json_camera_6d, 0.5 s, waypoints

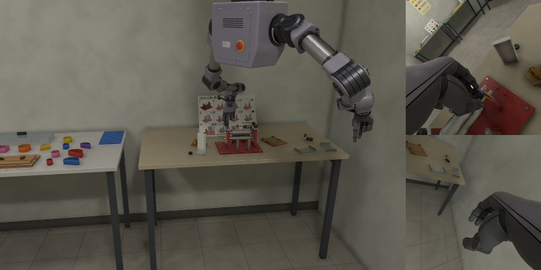R 680 9 1479, 0 94 34, 55 -28 79, 36, tips 15 21 125, 23 72 126, 5 72 125, -11 40 66, -27 38 59. L 154 -77 2152, 2 95 32, 21 -32 92, 20, tips 15 -29 124, 22 -65 125, 5 -64 125, -12 -43 56, -28 -40 51. Base. Camera 822, 0 -94 -34
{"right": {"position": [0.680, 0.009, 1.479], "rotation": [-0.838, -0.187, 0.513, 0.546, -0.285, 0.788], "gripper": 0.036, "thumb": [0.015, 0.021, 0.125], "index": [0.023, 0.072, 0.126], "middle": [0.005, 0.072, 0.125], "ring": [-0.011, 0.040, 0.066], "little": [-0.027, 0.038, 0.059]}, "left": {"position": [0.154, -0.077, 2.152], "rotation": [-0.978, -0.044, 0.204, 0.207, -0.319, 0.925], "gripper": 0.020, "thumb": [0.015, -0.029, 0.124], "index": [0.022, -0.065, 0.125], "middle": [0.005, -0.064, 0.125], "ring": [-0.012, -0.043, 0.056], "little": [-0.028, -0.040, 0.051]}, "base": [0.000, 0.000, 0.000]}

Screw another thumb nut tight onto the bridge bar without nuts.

{"right": {"position": [0.680, 0.009, 1.479], "rotation": [-0.838, -0.187, 0.513, 0.546, -0.284, 0.788], "gripper": 0.036, "thumb": [0.015, 0.021, 0.125], "index": [0.023, 0.072, 0.126], "middle": [0.005, 0.072, 0.125], "ring": [-0.012, 0.040, 0.066], "little": [-0.027, 0.038, 0.059]}, "left": {"position": [0.154, -0.076, 2.151], "rotation": [-0.993, 0.054, -0.108, -0.120, -0.321, 0.939], "gripper": 0.025, "thumb": [0.014, -0.025, 0.124], "index": [0.022, -0.068, 0.125], "middle": [0.005, -0.067, 0.125], "ring": [-0.012, -0.043, 0.056], "little": [-0.028, -0.040, 0.051]}, "base": [0.000, 0.000, 0.000]}
